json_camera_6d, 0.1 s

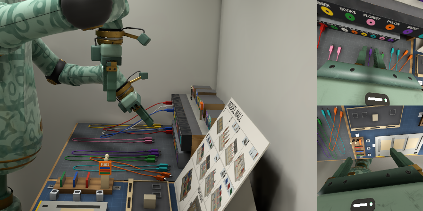R -123 -35 1193, -4 97 23, 18 23 -96, 110. L -31 54 1620, 62 76 20, 2 24 -97, 22. Base. Camera 539, 3 -97 -23
{"right": {"position": [-0.123, -0.035, 1.193], "rotation": [0.982, -0.007, 0.187, 0.184, 0.229, -0.956], "gripper": 0.110}, "left": {"position": [-0.031, 0.054, 1.620], "rotation": [0.785, -0.606, -0.132, 0.021, 0.239, -0.971], "gripper": 0.022}, "base": [0.000, 0.000, 0.000]}

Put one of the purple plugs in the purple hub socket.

{"right": {"position": [-0.123, -0.035, 1.194], "rotation": [0.982, -0.008, 0.187, 0.184, 0.230, -0.956], "gripper": 0.110}, "left": {"position": [-0.029, 0.091, 1.617], "rotation": [0.786, -0.604, -0.133, 0.016, 0.235, -0.972], "gripper": 0.022}, "base": [0.000, 0.000, -0.001]}
